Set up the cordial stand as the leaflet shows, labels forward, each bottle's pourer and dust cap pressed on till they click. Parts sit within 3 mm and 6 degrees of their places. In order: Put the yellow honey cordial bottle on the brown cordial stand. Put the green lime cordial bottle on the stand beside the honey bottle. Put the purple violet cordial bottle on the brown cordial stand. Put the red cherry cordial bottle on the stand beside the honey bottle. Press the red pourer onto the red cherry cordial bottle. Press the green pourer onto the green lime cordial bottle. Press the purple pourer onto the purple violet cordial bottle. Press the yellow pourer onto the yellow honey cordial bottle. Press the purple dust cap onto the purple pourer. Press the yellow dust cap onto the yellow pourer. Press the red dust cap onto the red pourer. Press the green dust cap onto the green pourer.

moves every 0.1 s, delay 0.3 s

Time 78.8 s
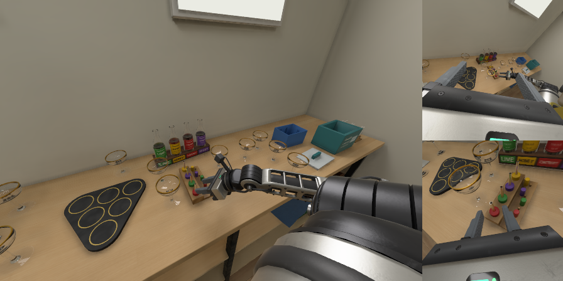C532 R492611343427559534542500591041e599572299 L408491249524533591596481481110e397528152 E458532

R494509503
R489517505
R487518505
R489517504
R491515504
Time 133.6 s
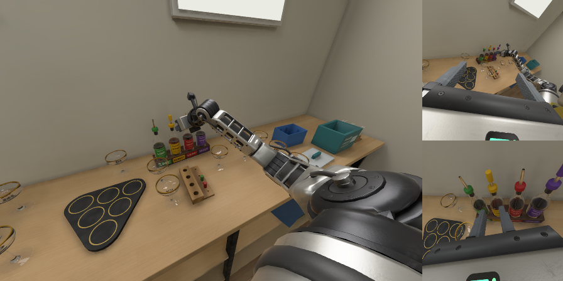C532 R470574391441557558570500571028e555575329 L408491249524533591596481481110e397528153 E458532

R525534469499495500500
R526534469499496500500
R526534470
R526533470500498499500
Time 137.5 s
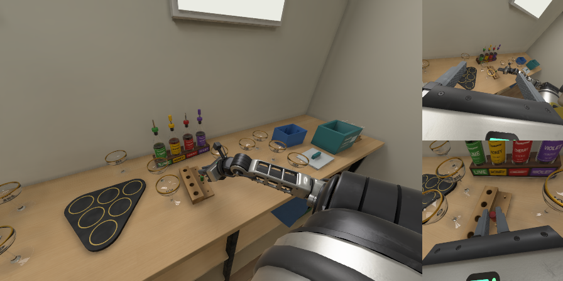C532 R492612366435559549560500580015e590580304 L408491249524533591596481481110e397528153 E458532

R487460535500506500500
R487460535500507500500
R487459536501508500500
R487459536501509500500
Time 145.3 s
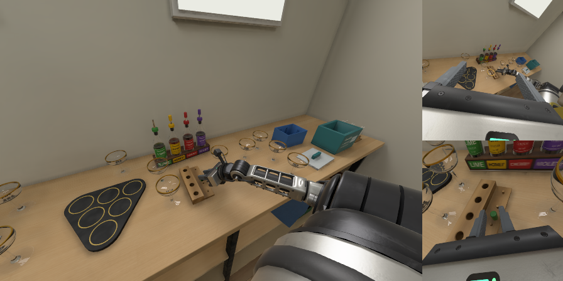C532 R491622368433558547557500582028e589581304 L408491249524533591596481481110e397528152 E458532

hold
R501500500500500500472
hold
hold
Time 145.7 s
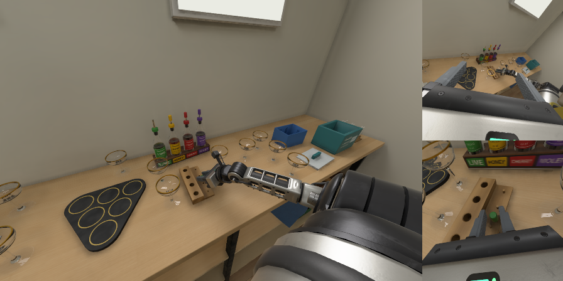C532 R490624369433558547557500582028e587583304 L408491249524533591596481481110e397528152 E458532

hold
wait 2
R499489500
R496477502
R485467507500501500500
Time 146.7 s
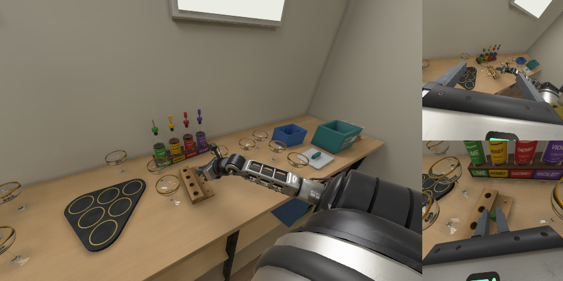C532 R486614371434558548558500581015e585582306 L408491249524533591596481481110e397528152 E458532

R469460516500504501500
R469460516501504500500
R469460516500504500500
R469459517500504500500
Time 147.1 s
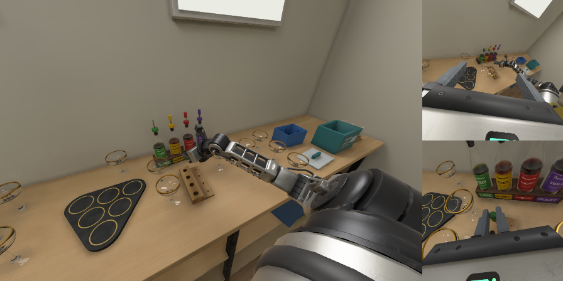C532 R474599378436558550562500579015e571584316 L408491249524533591596481481110e397528152 E458532

R469459516500503500500
R469459516500503500500
R469460516501503500500
R472464514501503500500
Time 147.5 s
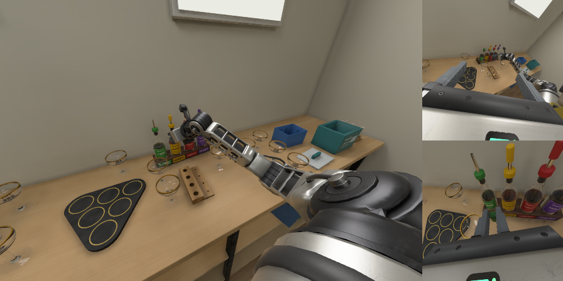C532 R459579386439558554567500575015e552581326 L408491249524533591596481481110e397528152 E458532

R476469512500503501500
R482476509500502501500
R487483507
R493491504
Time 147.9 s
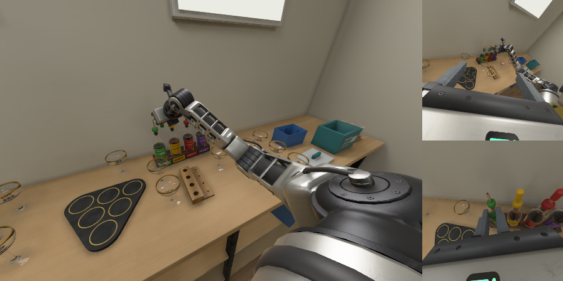C532 R448565391442558557569500572015e534571332 L408491249524533591596481481110e397528152 E458532

hold
hold
hold
hold
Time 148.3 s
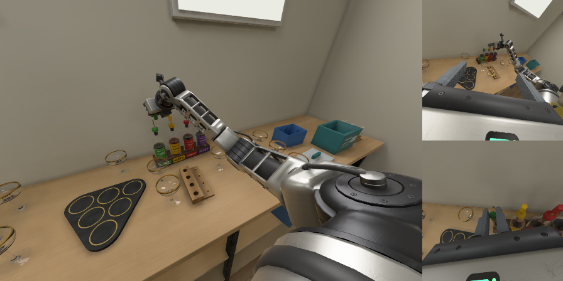C532 R442557395442558558571500571015e526565334 L408491249524533591596481481110e397528152 E458532

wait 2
R493501507
R486502514
R483502515
R486503514
R491505509
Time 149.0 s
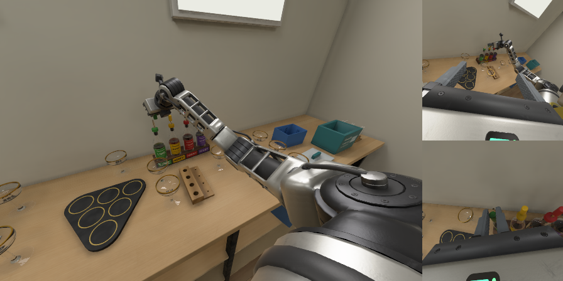C532 R440557397442558557571500571015e525565334 L408491249524533591596481481110e397528152 E458532

R496507505
R498509501e504501501
R500510500e506500503
R501514500
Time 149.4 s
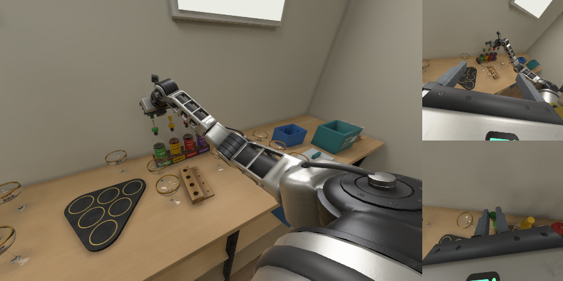C532 R435559402442558557571500571015e519561334 L408491249524533591596481481110e397528152 E458532

R500518500
R500518500
R500514500
R501513500
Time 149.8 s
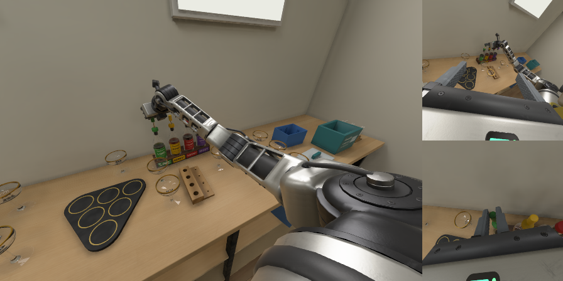C532 R435564402442558558571500571015e521562334 L408491249524533591596481481110e397528153 E458532

R500511501
R499506501
R499501501
R499497500
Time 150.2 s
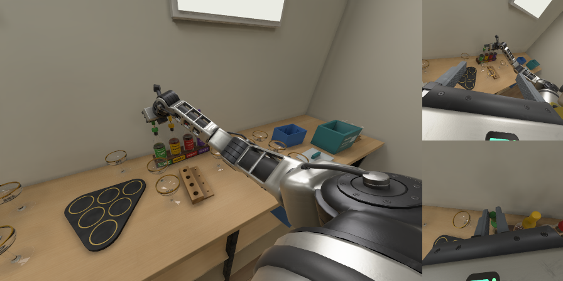C532 R435566402441556559571500571015e522564334 L408491249524533591596481481110e397528153 E458532

R500494500
R500493500
hold
hold
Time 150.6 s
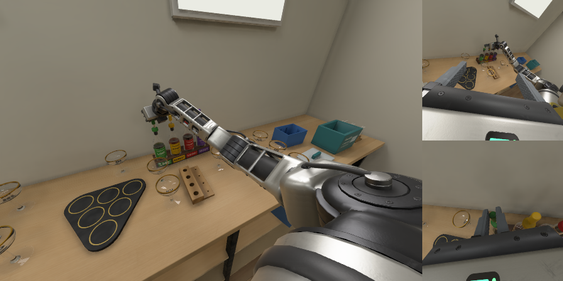C532 R435566402442558558571500571015e522563333 L408491249524533591596481481110e397528152 E458532

hold
hold
R500501499
R500505499500500500513
hold
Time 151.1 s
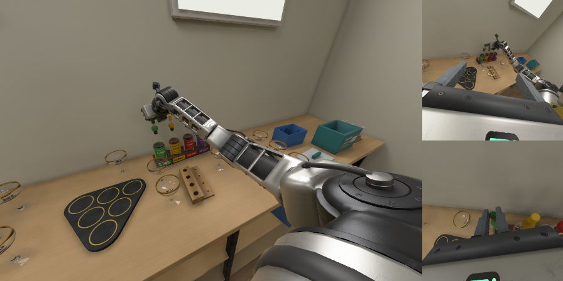C532 R435565402442558557571500571015e521562334 L408491249524533591596481481110e397528152 E458532

hold
R501503500
R502501499
R507494494
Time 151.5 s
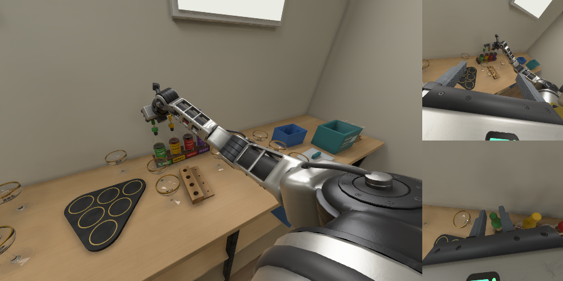C532 R434566402442558557571500571028e521563334 L408491249524533591596481481110e397528153 E458532

R513485487500501500503
R521477480500502500500
R526471476500503500529
R529468473500505500500
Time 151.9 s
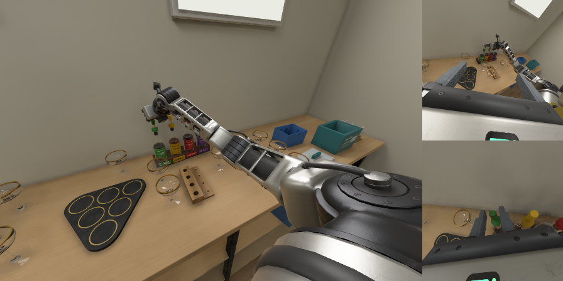C532 R436565401442558557571500571028e523563334 L408491249524533591596481481110e397528152 E458532

R529468473500507500511
R528470475500507500500
R525472478500507500500
R519479483
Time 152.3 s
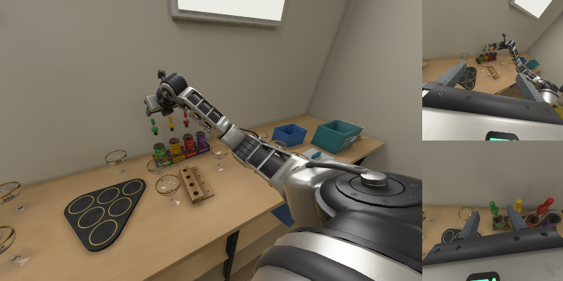C532 R448552389446557561575500566070e531563336 L408491249524533591596481481110e397528153 E458532

R512486488500503500500e508488505
R506493494
R502498498
hold
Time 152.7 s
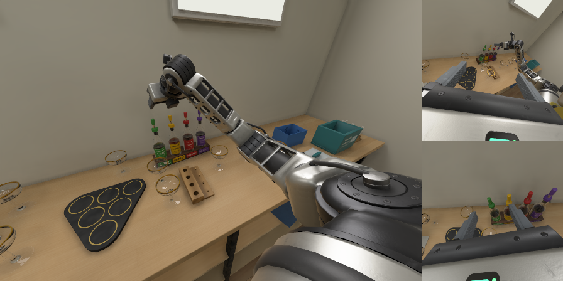C532 R457541381450557566580500560070e535561337 L408491249524533591596481481110e397528153 E458532

hold
hold
hold
hold
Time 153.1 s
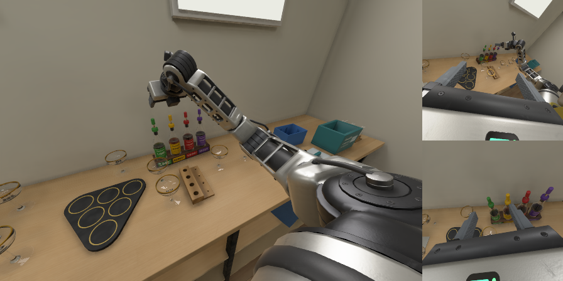C532 R458540380451557566581500559070e537558338 L408491249524533591596481481110e397528153 E458532

hold
hold
hold
hold
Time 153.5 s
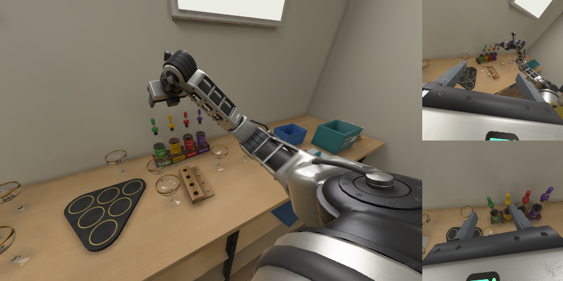C532 R458540380451557566581500559070e537558338 L408491249524533591596481481110e397528153 E458532

hold
hold
hold
hold
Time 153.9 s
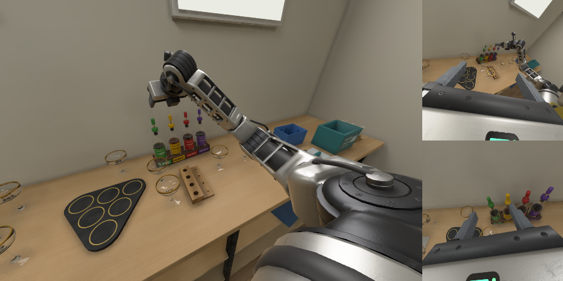C532 R458540380451557566581500559070e537558338 L408491249524533591596481481110e397528153 E458532

done
